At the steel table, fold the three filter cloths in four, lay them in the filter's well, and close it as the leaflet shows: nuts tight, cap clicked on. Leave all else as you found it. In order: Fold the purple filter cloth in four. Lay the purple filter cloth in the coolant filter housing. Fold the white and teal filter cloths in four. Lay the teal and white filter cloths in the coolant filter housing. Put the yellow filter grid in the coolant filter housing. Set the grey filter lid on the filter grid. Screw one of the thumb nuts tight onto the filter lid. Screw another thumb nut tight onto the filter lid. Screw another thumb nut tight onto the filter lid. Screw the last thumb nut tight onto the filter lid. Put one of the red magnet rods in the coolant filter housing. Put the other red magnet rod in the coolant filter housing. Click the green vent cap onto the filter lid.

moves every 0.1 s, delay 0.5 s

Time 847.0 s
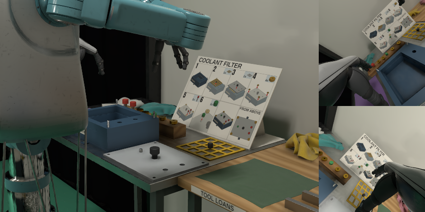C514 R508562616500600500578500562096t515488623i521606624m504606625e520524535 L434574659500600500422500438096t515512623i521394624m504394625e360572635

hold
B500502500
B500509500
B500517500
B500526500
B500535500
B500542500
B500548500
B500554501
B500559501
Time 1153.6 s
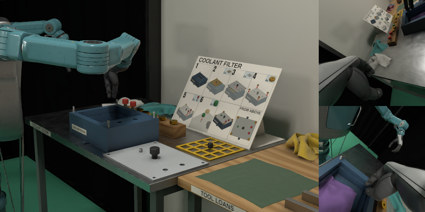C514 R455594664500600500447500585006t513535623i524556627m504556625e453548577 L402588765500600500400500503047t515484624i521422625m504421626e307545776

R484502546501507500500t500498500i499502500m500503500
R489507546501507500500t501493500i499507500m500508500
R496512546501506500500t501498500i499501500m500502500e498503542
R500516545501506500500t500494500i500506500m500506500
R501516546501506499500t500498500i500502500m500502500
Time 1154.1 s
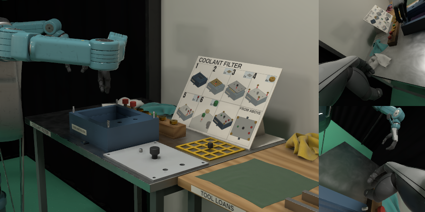C514 R446595688500600500459500591020t515529624i522565625m504564625e458548596 L402588765500600500400500503047t515484624i521422625m504421626e307545776

R500517545501506499500t500493501i500507500m500507500
R500517545502506500500t500498501i500501500m500502500
R500517545502506500500t500494500i500506500m500506500
R501517544501506500500
R502519537
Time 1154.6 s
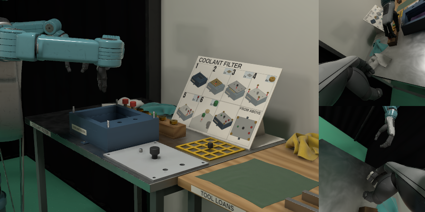C514 R441599713499600500471500596031t515524624i521570626m504570625e458550619 L402588765500600500400500503047t515484624i521422625m504421626e307545776

R503522528
R504523522
R504522520
R503515513
hold
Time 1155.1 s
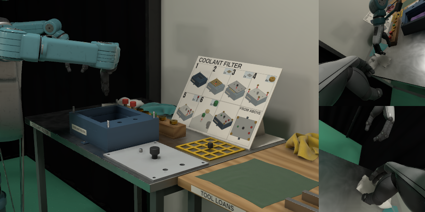C514 R440608737499600501481499598045t515517624i521577626m504577625e449555642 L402588765500600500400500503047t515484624i521422625m504421626e307545776

R501501500
hold
R500501500t500501500i500499500m500499500
R500508498500501499500
R500517495e501505496
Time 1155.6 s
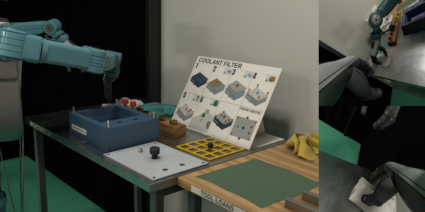C514 R441619749499600501482499598048t515516624i521578626m504579625e439561655 L402588765500600500400500503047t515484624i521422625m504421626e307545776

R500516496
R500510499
R499506500
R500505500
R500504500
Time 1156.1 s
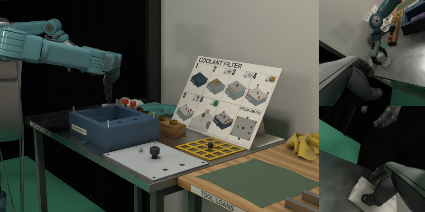C514 R441620749500600502482498598047t515516624i521578626m504578625e439562654 L402588765500600500400500503047t515484624i521422625m504421626e307545776

hold
hold
Rt500502500i500497500m500498500
Rt501505500i500496500
Rt501512499i500492499m500496499
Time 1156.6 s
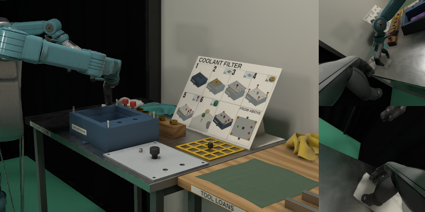C514 R441626748500600502483499599046t515517624i521578626m504578625e438564654 L402588765500600500400500503047t515484624i521422625m504421626e307545776

Rt501517497i500489498m500494499
Rt501515497i500490498m500493499
Ri500493499m500494499
Rt500503500m500496500
Rm500497500
Ri500498500m500497500
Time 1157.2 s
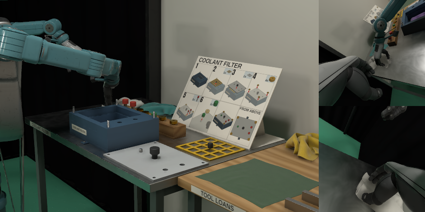C514 R441626748500600502483498598038t516521624i521574625m504576625e438564654 L402588765500600500400500503047t515484624i521422625m504421626e307545776

Rt500503500i500496500m500496500
Rt500505499
Rt500508498i500494499m500496500
Rt500508498i499494498m500496499
Rt500507498i499494498m500496499
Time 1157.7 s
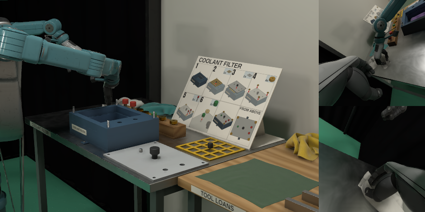C514 R441626748500600502483498599015t516535622i521563624m504567624e438564654 L402588765500600500400500503047t515484624i521422625m504421626e307545776

Rt500505499m500496499
Rt501505499i500495499
Rm500498500
Rt501506498i500494498m500498500
R500501500t501507498i500493498m500498500
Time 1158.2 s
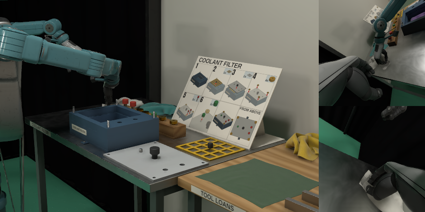C514 R441626748500600502483498599002t516542621i521557623m504561624e438564654 L402588765500600500400500503047t515484624i521422625m504421626e307545776

Rm500498500
Rm500498500
Rt500508497i500492497
Rm500498499
Ri499491497m500498499
hold
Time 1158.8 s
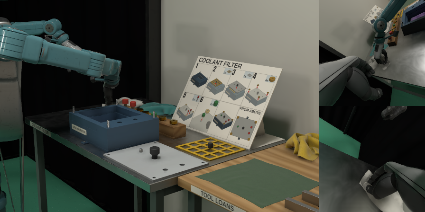C514 R441627748500600502483499599000t516542622i521557624m504557623e438564654 L402588765500600500400500503047t515484624i521422625m504421626e307545776

hold
R500499500t501509497m500498500
R500497500
R501497500
R500496500i500491497m500498499
R500492499t501510496
R499487498
R499485498
R499485498
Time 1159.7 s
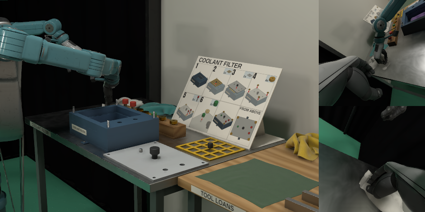C514 R441626748500600502483498599000t516542622i521557624m504555624e438564654 L402588765500600500400500503047t515484624i521422625m504421626e307545776

R499485499
R499486499i499491497
R499491499
hold
Ri499490496
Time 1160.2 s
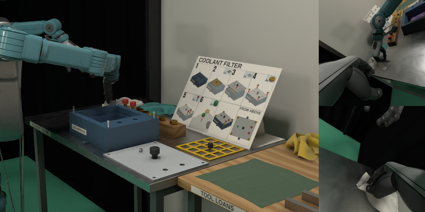C514 R441620747500600502483498599000t516542622i521556625m504555623e440562653 L402588765500600500400500503047t515484624i521422625m504421626e307545776

hold
Rm500498499
hold
hold
hold
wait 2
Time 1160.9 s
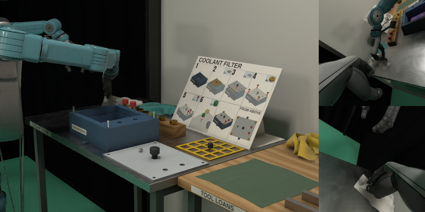C514 R441616746500600502483498599000t515543622i521556625m504555623e442559652 L402588765500600500400500503047t515484624i521422625m504421626e307545776

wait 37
R500496500501500500500 L499496500
R500489500e495500498 L499490500e500498498
R500482500e489497500 L500482499e501496496
R499477499e486491501 L500477499e501492495
R500474499e487487501 L499474500e501489495
R500473500500500499500e488484502 L500473500e502486495
R500477500e488482502 L500476500e501485495
R500478500e488481503 L500477500e501485495
R500477500e489480503 L500477500e501484495
R500477500e489480503 L501477500e501484496
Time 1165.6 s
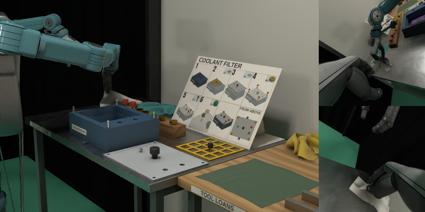C514 R441608746500600503483497598000t515543622i521556625m504555623e439557651 L402581765500600500400500503047t515484624i521422625m504421626e307543775

R500479500e489480504 L500480500e501485496
R500479500e489479504 L500479500e501485495
R500478501e489478505 L500478500e502485495
R500479500500500500500e488479505 L500479501e503486495
R499483500e487480505 L501483501e502488495
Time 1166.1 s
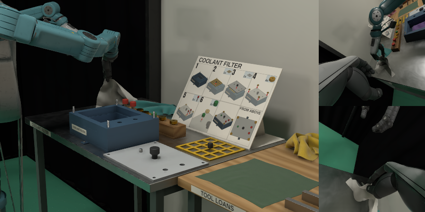C514 R441595746501600503483498598000t515543622i521556625m504555623e433547652 L402567765500600500400500503047t515484624i521422625m504421626e308535772

R500489500e489484505 L501489500e502493495
Re492494504 Le502500497
hold
L500500501
hold
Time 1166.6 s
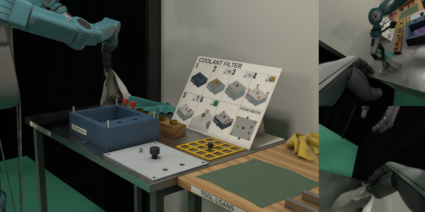C514 R441583746501600502483498598000t515543622i521556625m504555623e426536654 L402556765500600500400500503047t515484624i521422625m504421626e309527769

hold
hold
hold
hold
hold
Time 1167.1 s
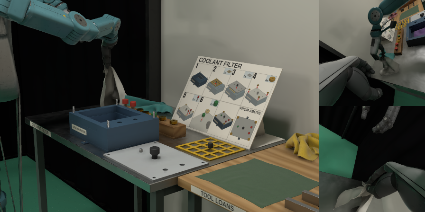C514 R441581747501600502483498598000t515543622i521556625m504555623e423533655 L402553765500600500400500503047t515484624i521422625m504421626e310525768

hold
hold
hold
R497489496499502501500e510500492 L494506500494497499500
R494478491499503501500e517501484 L487511499488494498500
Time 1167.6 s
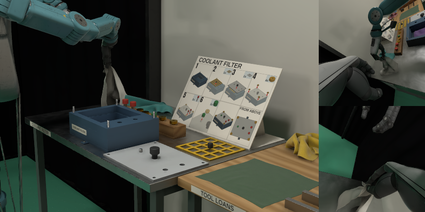C514 R441581746501600502483498598000t515543622i521556625m504555623e423533655 L402553765500600500400500503047t515484624i521422625m504421626e309525768

R492473488499503500500 L483513499485493497500
R492472488499504500500 L483513499485494497500
R492473488499504501500 L484514499485494497500
R492474489499504501500 L485515499485494497500
R492474489499504501500 L484515499485493497500
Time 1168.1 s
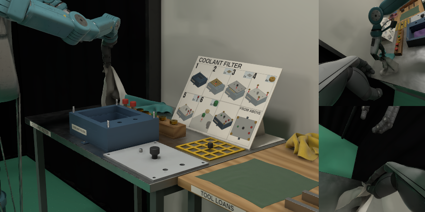C514 R441579746500600502484498599000t515543622i521556625m504555623e425533654 L401554765500600497400500501047t515484624i521422625m504421626e308526768

R492474488499504500500 L483515499485493497500
R492479484499504500500 L483515499485494498500
R491485480499504501500 L485515498485494497500
R491488478500504501500 L489515496486494496500
R491488478500505500500 L493515492487494495500
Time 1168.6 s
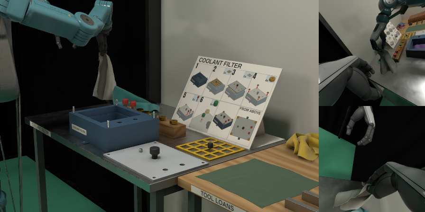C514 R436565739500600501491499600000t515543622i521556625m504555623e432533646 L393561763508595470401505489047t515484624i521422625m504421626e295531767

R490488478499505500500 L495515490487494495500
R490489478499504500500 L496515490487494494500
R491489478500504500500 L496516490487494494500
R491488478500505501500e508498487 L496516490487494494500
R491488479499505501500 L496516489487494494500
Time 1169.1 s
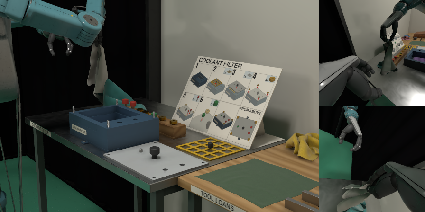C514 R432554730500600500499500600000t515543622i521556625m504555623e436533640 L385569761518583447403506476047t515484624i521422625m504421626e283533763

R492489480499504500500 L496516489487494495500
R494493487 L496516490487495495500
L496515490488495495500
R500500500 L497510494492496496500
hold
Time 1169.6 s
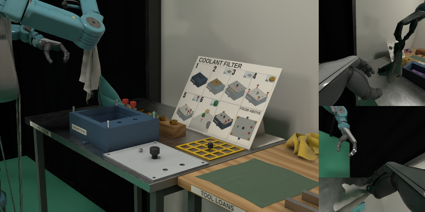C514 R427548718500600500508500600000t515543622i521556625m504555623e440534632 L384576755533566432407509463047t515484624i521422625m504421626e277539759

hold
hold
hold
hold
hold
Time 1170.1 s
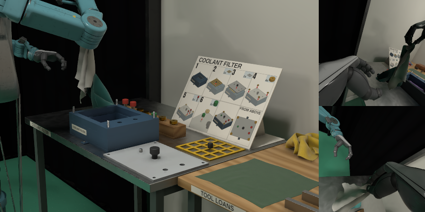C514 R424545713500600500511500599000t515543622i521556625m504555623e442534630 L382583750545548424412508453047t515484624i521422625m504421626e273548752

hold
hold
hold
hold
hold
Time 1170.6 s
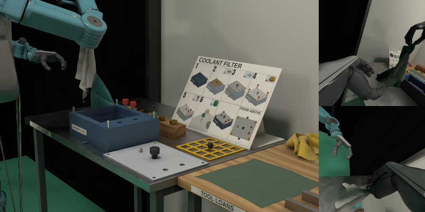C514 R425545713500600500511500599000t515543622i521556625m504555623e442533630 L382583750546546424412509452047t515484624i521422625m504421626e273548752

hold
hold
hold
hold
hold
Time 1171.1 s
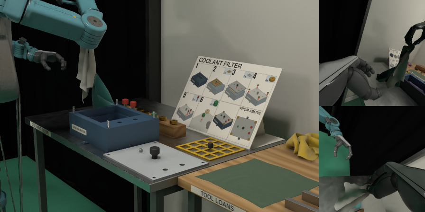C514 R425545713500600500511500599000t515543622i521556625m504555623e442533630 L382583750546547424412509452047t515484624i521422625m504421626e273548752

hold
hold
hold
hold
hold
